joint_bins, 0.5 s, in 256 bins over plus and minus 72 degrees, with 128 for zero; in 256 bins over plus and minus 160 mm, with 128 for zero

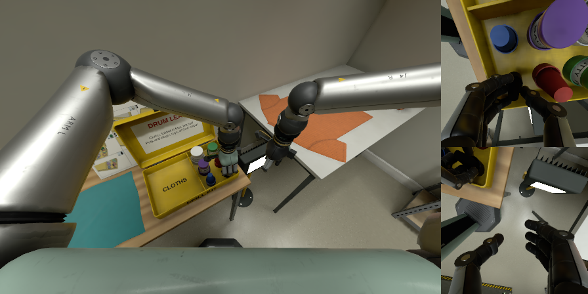R joints 116 41 -122 124 -67 7 -151, 441 -198 137, 1 1 -100, 77 -64 0, 37, tips 0 -28 145, 23 26 147, 0 26 147, -23 26 147. L joints 102 3 -117 97 -62 9 18, 465 -29 63, -1 0 -100, 97 26 -1, 19, tips 0 18 145, 23 -11 145, 0 -19 147, -23 -11 145. Torso joints 780. Base. Head 0 52. Camera 131 -2 649, 61 0 -79, 0 -100 0

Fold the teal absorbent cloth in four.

126 125 133 124 124 130 187 75 128 128 128 128 128 128 128 128 128 128 128 128 135 132 133 133 124 134 128 54 128 131 128 128 122 129 128 125 128 128 122 129 128 128 128 128 128 128
